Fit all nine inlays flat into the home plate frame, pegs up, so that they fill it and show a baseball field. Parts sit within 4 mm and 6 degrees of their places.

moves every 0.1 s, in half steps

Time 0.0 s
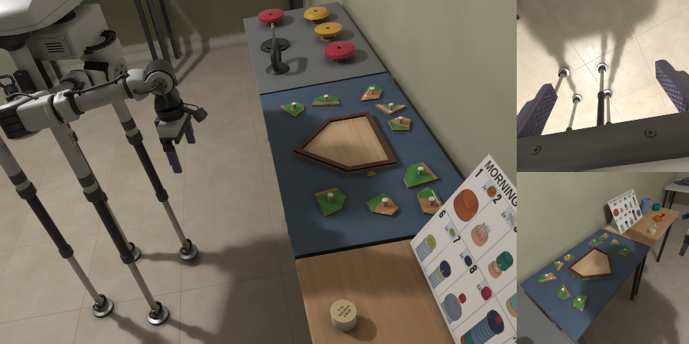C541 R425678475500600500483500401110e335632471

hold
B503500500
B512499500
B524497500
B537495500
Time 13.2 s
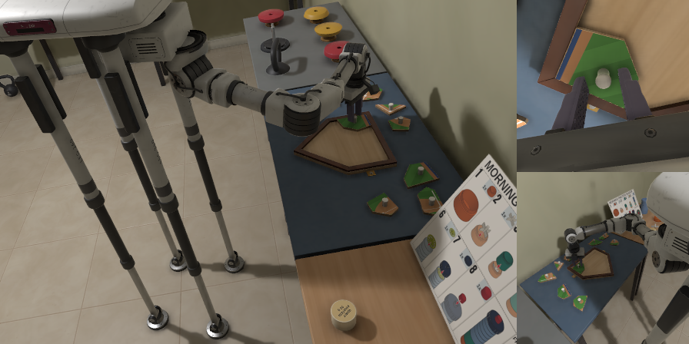C541 R548724565500600499434500425034e502663486

R506468514500496500500
R518478535500490500500e522480532
R530492558500484500500
R538500579500478500500
R545500591500476500500
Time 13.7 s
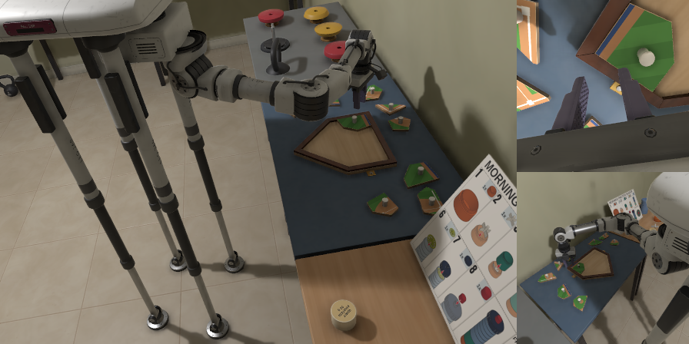C541 R555721579500600499445499417034e509660498

R548500596500474500500e538492602
R549500599501472498500
R549500599501472498500
R548500594501474498500
R542504580501478498500e509496599
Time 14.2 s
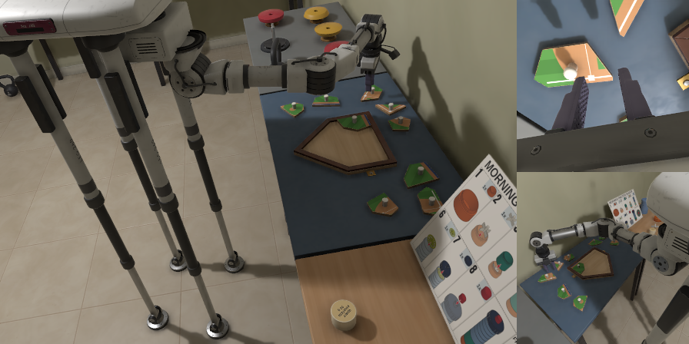C541 R568721604500600499467499406034e517659527

R532506564501482498500e502496580
R519506539501490498500e501496551
R509508518501496498500
hold
hold
R501500498500500500500
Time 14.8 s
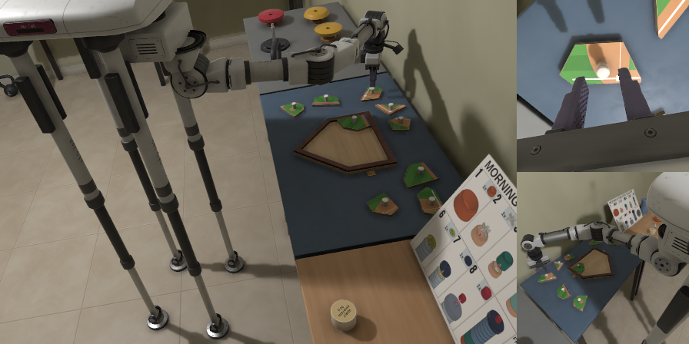C541 R572722611500600499473500404034e518659539

hold
R500502500
R500516500
R500530500
R500540500
R499538502500500500466
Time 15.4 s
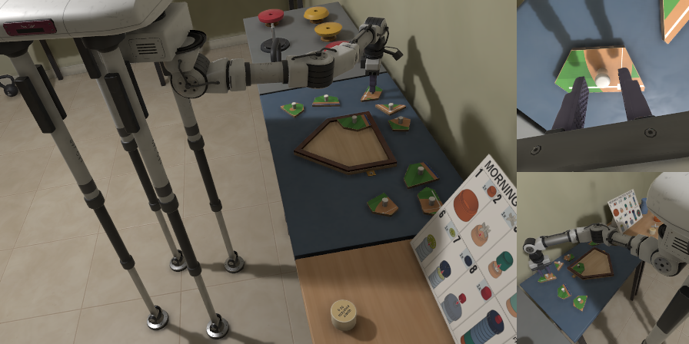C541 R572729611500600499473499404034e517662539

R499526502
R500512500
R500504500
hold
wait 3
R498486499
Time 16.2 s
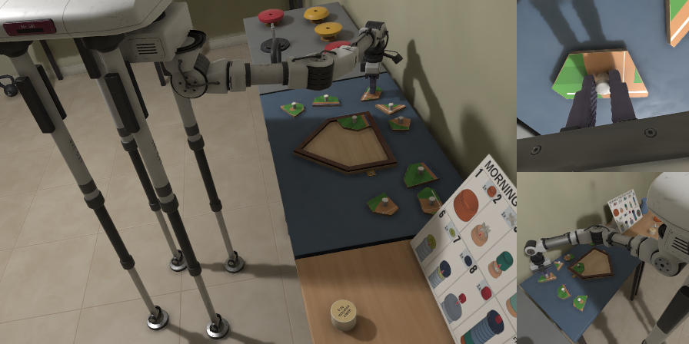C541 R572731612500600499473499404015e517664540

R495470494
R486450479500502500500
R472440462499504502500e502466440
R453446442499506502500
R440462425499508502500
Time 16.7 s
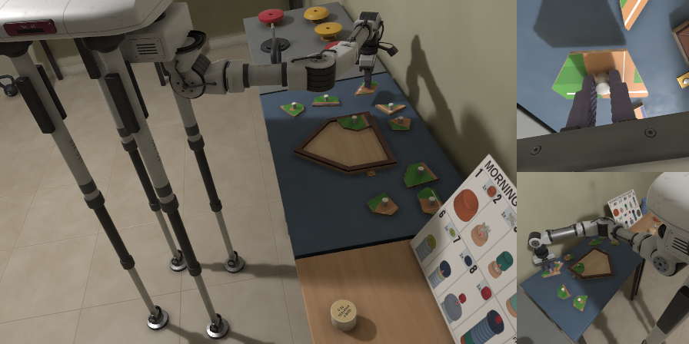C541 R564718602500600499470499405015e517658527

R432480416500508500500
R430492414499508502500e474500389
R430500415499508502500e470500401
R430500415499510502500e463504403
R430502414499510502500e457504403
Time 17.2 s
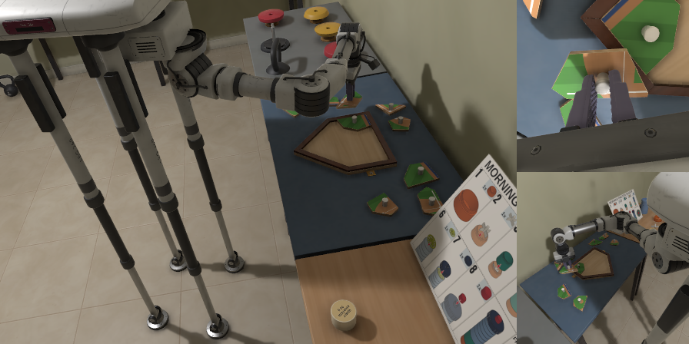C541 R546716580501600500462500407015e510658499

R430502414499508502500e450502403
R430508414499508502500e446504410
R433516419499510502500e442510417
R443526432499508502500e447512433
R457532449500506500500
